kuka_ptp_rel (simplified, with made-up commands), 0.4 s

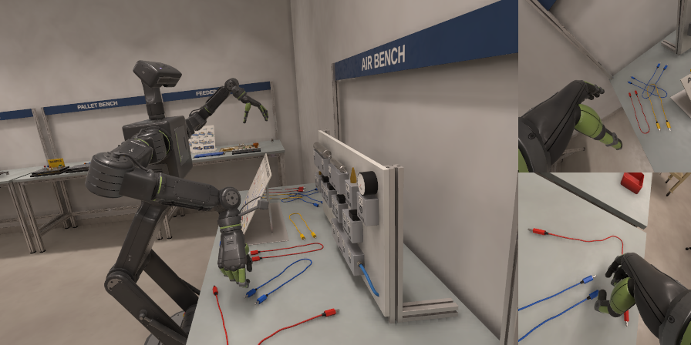R joints 93 91 -121 116 -127 74 -40, 336 -489 70, 21 22 -95, -15 -96 -25, 16, tips 17 25 106, 17 69 108, 6 44 74, -10 40 66, -21 39 59. L joints 106 87 -69 105 89 -91 18, 404 448 412, -1 0 -100, -100 1 1, 96, tips 15 12 123, 21 -106 124, 4 -106 125, -13 -107 122, -28 -104 102. Torso joints 461. Base. Camera 398 -1228 554, 0 97 -25, 99 -2 -11

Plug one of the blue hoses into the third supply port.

R: PTP_REL {A1 -1.10, A2 -7.18, A3 2.76, A4 -9.64, A5 16.48, A6 4.27, A7 14.65}
R: GRIP(16.1)
